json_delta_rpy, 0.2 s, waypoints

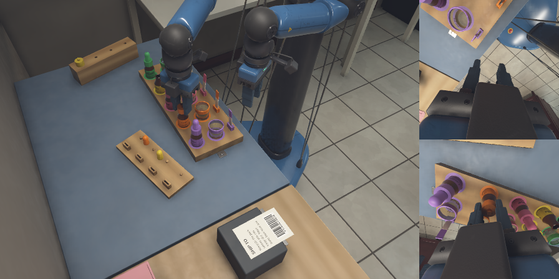R 423 135 96, 0 0 -100, 50 -87 0, 27. L 260 239 144, 0 0 -100, -88 -48 0, 35. Base. Camera 695 777 792, -31 -55 -77, -87 49 0

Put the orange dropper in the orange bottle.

{"right": {"position": {"x": 0.0, "y": 0.1, "z": -1.6}, "grip": 0.15}, "left": {"position": {"x": 0.0, "y": -0.2, "z": 0.0}}, "base": {"forward": 0.0, "left": 0.1, "turn_left": 0.0}}
